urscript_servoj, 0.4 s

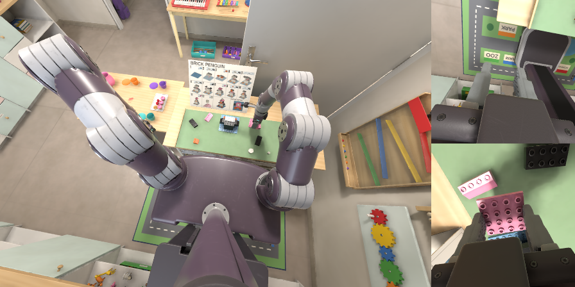R joints -4 52 31 73 -1 23 102, 486 -161 94, 0 -1 -100, -99 14 0, 57. L joints 49 13 40 117 0 10 -49, 232 389 208, 0 0 -100, 0 -100 0, 36. Torso joints 846. Base. Camera -2 10 898, 36 6 -93, 16 -99 0
servoj([-0.0656, 0.9093, 0.5467, 1.2809, -0.0146, 0.4026, 1.7859]) # right
rq_move(101) # right
servoj([0.8612, 0.2303, 0.6973, 2.0482, -0.0068, 0.1690, -0.8594]) # left
rq_move(158) # left
set_torso([0.846])
set_base([0.000, 0.000, 0.0000])

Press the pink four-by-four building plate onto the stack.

servoj([-0.3100, 0.9081, 0.5069, 1.2494, 0.0056, 0.4762, 1.9340]) # right
rq_move(129) # right
servoj([0.8616, 0.2305, 0.6972, 2.0481, -0.0036, 0.1692, -0.8630]) # left
set_base([0.000, 0.000, 0.0001])
